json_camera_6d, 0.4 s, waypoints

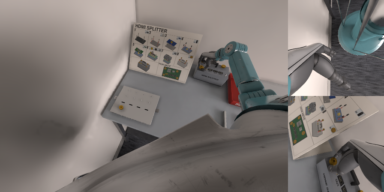R 373 -190 749, -1 53 85, -27 -82 50, 17, tips 15 24 124, 15 69 126, 7 43 70. L -208 643 579, 31 92 25, 28 16 -95, 96, tips 15 12 123, 21 -106 124, 4 -106 125. Base. Head -26 57. Camera 1479, 0 -54 -84
{"right": {"position": [0.373, -0.190, 0.749], "rotation": [-0.963, 0.222, -0.153, -0.269, -0.821, 0.504], "gripper": 0.017, "thumb": [0.015, 0.024, 0.124], "index": [0.015, 0.069, 0.126], "middle": [0.007, 0.043, 0.070]}, "left": {"position": [-0.208, 0.643, 0.579], "rotation": [0.910, -0.361, 0.205, 0.277, 0.161, -0.947], "gripper": 0.096, "thumb": [0.015, 0.012, 0.123], "index": [0.021, -0.106, 0.124], "middle": [0.004, -0.106, 0.125]}, "base": [0.000, 0.000, 0.000], "head": [-0.445, 1.001]}

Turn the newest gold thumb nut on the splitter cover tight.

{"right": {"position": [0.384, -0.197, 0.752], "rotation": [-0.963, 0.224, -0.150, -0.269, -0.818, 0.508], "gripper": 0.017, "thumb": [0.015, 0.024, 0.124], "index": [0.015, 0.069, 0.126], "middle": [0.007, 0.043, 0.073]}, "left": {"position": [-0.208, 0.643, 0.579], "rotation": [0.910, -0.358, 0.208, 0.278, 0.155, -0.948], "gripper": 0.096, "thumb": [0.015, 0.012, 0.123], "index": [0.021, -0.106, 0.124], "middle": [0.004, -0.106, 0.125]}, "base": [0.000, 0.000, 0.000], "head": [-0.443, 1.001]}
